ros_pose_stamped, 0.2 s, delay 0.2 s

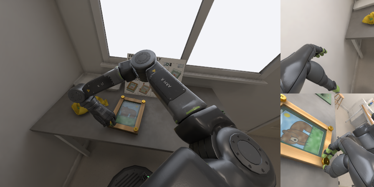R 404 -87 47, 0 -1 -100, -87 -49 0, 15, tips 8 29 123, 25 56 125, 5 61 126, -10 43 56, -22 42 51. L 298 407 348, 0 0 -100, -100 0 0, 96, tips 15 12 123, 21 -106 124, 4 -106 125, -13 -107 122, -28 -104 102. Base. Head -36 41. Camera 108 -48 543, 55 -45 -71, -59 -81 6
right_pose: {position: {x: 0.4036, y: -0.0871, z: 0.0472}, orientation: {x: 0.864, y: -0.504, z: 0.001, w: 0.004}}
right_gripper: {position: 0.0150}
right_thumb: {thumb_x: 0.0081, thumb_y: 0.0285, thumb_z: 0.1235}
right_index: {index_x: 0.0248, index_y: 0.0564, index_z: 0.1250}
right_middle: {middle_x: 0.0051, middle_y: 0.0608, middle_z: 0.1256}
right_ring: {ring_x: -0.0100, ring_y: 0.0427, ring_z: 0.0557}
right_little: {little_x: -0.0219, little_y: 0.0415, little_z: 0.0505}
left_pose: {position: {x: 0.2984, y: 0.4074, z: 0.3480}, orientation: {x: 0.707, y: -0.707, z: 0.000, w: 0.001}}
left_gripper: {position: 0.0960}
left_thumb: {thumb_x: 0.0150, thumb_y: 0.0120, thumb_z: 0.1231}
left_index: {index_x: 0.0211, index_y: -0.1056, index_z: 0.1242}
left_middle: {middle_x: 0.0040, middle_y: -0.1062, middle_z: 0.1253}
left_ring: {ring_x: -0.0126, ring_y: -0.1069, ring_z: 0.1215}
left_little: {little_x: -0.0282, little_y: -0.1044, little_z: 0.1022}
base: {forward: 0.0000, left: 0.0000, turn_left: 0.000}
head: {pan: -0.630, tilt: 0.707}

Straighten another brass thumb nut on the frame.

right_pose: {position: {x: 0.4033, y: -0.0865, z: 0.0475}, orientation: {x: 0.862, y: -0.507, z: 0.001, w: 0.003}}
right_gripper: {position: 0.0249}
right_thumb: {thumb_x: 0.0098, thumb_y: 0.0226, thumb_z: 0.1236}
right_index: {index_x: 0.0254, index_y: 0.0652, index_z: 0.1248}
right_middle: {middle_x: 0.0052, middle_y: 0.0676, middle_z: 0.1254}
right_ring: {ring_x: -0.0101, ring_y: 0.0428, ring_z: 0.0571}
right_little: {little_x: -0.0217, little_y: 0.0410, little_z: 0.0520}
left_pose: {position: {x: 0.2983, y: 0.4076, z: 0.3480}, orientation: {x: 0.707, y: -0.707, z: 0.000, w: 0.000}}
